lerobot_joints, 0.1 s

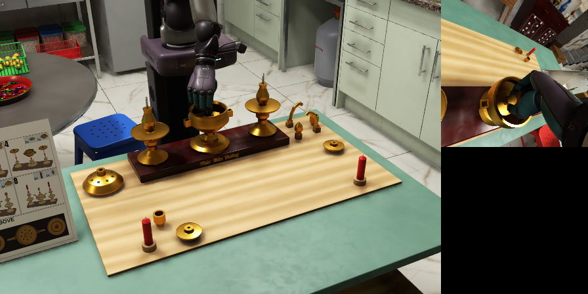R joints 6 19 6 137 65 -22 -38, 422 -48 145, 0 0 -100, 85 -52 0, 12, tips 12 25 125, 18 61 127, 7 44 70, -10 42 62, -22 41 56. Torso joints 727. Base. Camera 1680 -517 809, -80 32 -50, 38 92 -3
{"j1.pos": 5.9, "j2.pos": 19.4, "j3.pos": 5.9, "j4.pos": 137.1, "j5.pos": 64.7, "j6.pos": -21.9, "j7.pos": -38.3, "grip.pos": 12, "thumb_x.pos": 12.2, "thumb_y.pos": 25.4, "thumb_z.pos": 125.2, "index_x.pos": 18.2, "index_y.pos": 61.1, "index_z.pos": 126.7, "middle_x.pos": 6.7, "middle_y.pos": 43.7, "middle_z.pos": 69.6, "ring_x.pos": -9.9, "ring_y.pos": 42.1, "ring_z.pos": 61.8, "little_x.pos": -22.0, "little_y.pos": 41.0, "little_z.pos": 55.7, "t1.pos": 727.3, "forward.pos": 0.0, "left.pos": 0.0, "turn_left.pos": 0.0}

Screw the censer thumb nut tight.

{"j1.pos": 5.8, "j2.pos": 19.4, "j3.pos": 5.9, "j4.pos": 137.1, "j5.pos": 65.0, "j6.pos": -21.9, "j7.pos": -38.6, "grip.pos": 1, "thumb_x.pos": 15.2, "thumb_y.pos": 24.4, "thumb_z.pos": 125.2, "index_x.pos": 15.2, "index_y.pos": 63.1, "index_z.pos": 126.7, "middle_x.pos": 6.7, "middle_y.pos": 43.7, "middle_z.pos": 69.6, "ring_x.pos": -9.9, "ring_y.pos": 42.1, "ring_z.pos": 60.9, "little_x.pos": -21.8, "little_y.pos": 41.0, "little_z.pos": 55.8, "t1.pos": 727.3, "forward.pos": 0.0, "left.pos": 0.2, "turn_left.pos": 0.0}
